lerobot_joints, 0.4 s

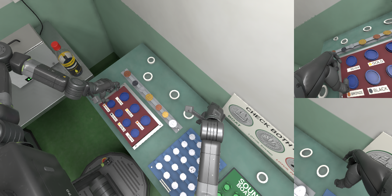R joints 72 29 -68 72 60 -56 37, 644 -113 82, -4 24 -97, 99 16 0, 48, tips 15 4 124, 15 90 124, 6 43 74, -10 40 66, -21 39 59. L joints 95 73 -120 132 29 -54 98, 398 259 43, 4 -20 -98, -98 -20 0, 36, tips 15 -12 112, 15 -83 114, 6 -43 72, -10 -40 64, -22 -39 58. Torso joints 279. Base. Camera 337 -203 911, 19 35 -92, 76 -64 -9
{"right_j1.pos": 71.6, "right_j2.pos": 29.0, "right_j3.pos": -68.1, "right_j4.pos": 72.2, "right_j5.pos": 60.0, "right_j6.pos": -55.9, "right_j7.pos": 36.6, "right_grip.pos": 50, "right_thumb_x.pos": 15.3, "right_thumb_y.pos": 4.0, "right_thumb_z.pos": 124.0, "right_index_x.pos": 15.1, "right_index_y.pos": 89.9, "right_index_z.pos": 124.2, "right_middle_x.pos": 6.0, "right_middle_y.pos": 43.4, "right_middle_z.pos": 74.3, "right_ring_x.pos": -9.8, "right_ring_y.pos": 40.1, "right_ring_z.pos": 65.6, "right_little_x.pos": -21.5, "right_little_y.pos": 38.9, "right_little_z.pos": 59.4, "left_j1.pos": 95.0, "left_j2.pos": 72.7, "left_j3.pos": -120.3, "left_j4.pos": 131.9, "left_j5.pos": 29.3, "left_j6.pos": -54.5, "left_j7.pos": 98.3, "left_grip.pos": 38, "left_thumb_x.pos": 14.9, "left_thumb_y.pos": -11.9, "left_thumb_z.pos": 111.6, "left_index_x.pos": 14.6, "left_index_y.pos": -82.9, "left_index_z.pos": 114.0, "left_middle_x.pos": 6.3, "left_middle_y.pos": -43.3, "left_middle_z.pos": 72.1, "left_ring_x.pos": -9.8, "left_ring_y.pos": -40.0, "left_ring_z.pos": 64.5, "left_little_x.pos": -21.7, "left_little_y.pos": -39.1, "left_little_z.pos": 58.1, "t1.pos": 279.2, "forward.pos": 0.0, "left.pos": 0.0, "turn_left.pos": 0.0}

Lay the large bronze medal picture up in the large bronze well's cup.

{"right_j1.pos": 71.6, "right_j2.pos": 29.1, "right_j3.pos": -68.1, "right_j4.pos": 72.3, "right_j5.pos": 59.9, "right_j6.pos": -56.0, "right_j7.pos": 36.7, "right_grip.pos": 50, "right_thumb_x.pos": 15.2, "right_thumb_y.pos": 3.9, "right_thumb_z.pos": 123.5, "right_index_x.pos": 15.1, "right_index_y.pos": 89.8, "right_index_z.pos": 124.2, "right_middle_x.pos": 6.0, "right_middle_y.pos": 43.4, "right_middle_z.pos": 73.7, "right_ring_x.pos": -9.8, "right_ring_y.pos": 40.1, "right_ring_z.pos": 65.7, "right_little_x.pos": -21.2, "right_little_y.pos": 38.9, "right_little_z.pos": 59.4, "left_j1.pos": 99.9, "left_j2.pos": 65.4, "left_j3.pos": -120.3, "left_j4.pos": 110.9, "left_j5.pos": 46.5, "left_j6.pos": -44.3, "left_j7.pos": 73.0, "left_grip.pos": 39, "left_thumb_x.pos": 14.7, "left_thumb_y.pos": -11.2, "left_thumb_z.pos": 112.5, "left_index_x.pos": 14.5, "left_index_y.pos": -83.0, "left_index_z.pos": 114.2, "left_middle_x.pos": 6.3, "left_middle_y.pos": -43.3, "left_middle_z.pos": 73.8, "left_ring_x.pos": -9.9, "left_ring_y.pos": -40.1, "left_ring_z.pos": 65.8, "left_little_x.pos": -20.7, "left_little_y.pos": -38.9, "left_little_z.pos": 59.2, "t1.pos": 278.8, "forward.pos": 0.0, "left.pos": 0.0, "turn_left.pos": 0.0}
